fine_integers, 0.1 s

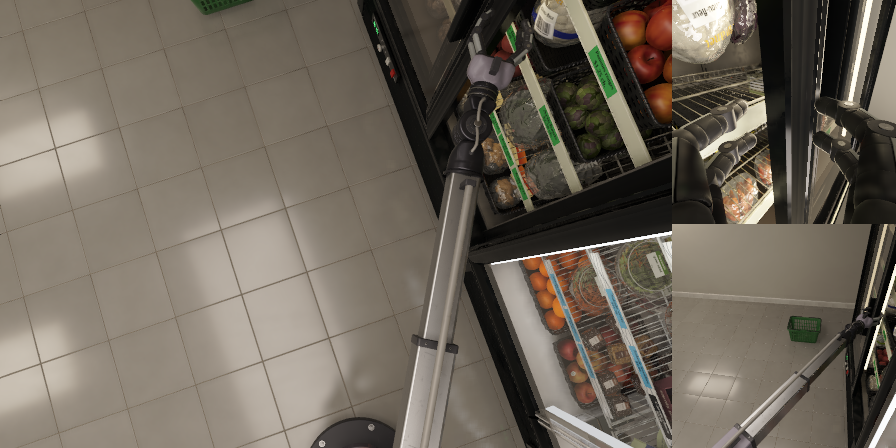R 355 -1314 1219, 13 -99 0, 99 13 0, 60, tips 18 -40 147, 18 36 146, -18 36 147, -18 -36 147. Camera 434 -648 2219, 6 -12 -99, -90 -44 0
35477,-131352,121899,11150,12669,-11162,5958,1840,-3959,14680,1842,3599,14649,-1842,3610,14650,-1842,-3593,14650

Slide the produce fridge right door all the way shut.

35155,-132014,121901,11313,12573,-11325,6344,1840,-4078,14686,1842,3891,14658,-1842,3902,14659,-1842,-3885,14659
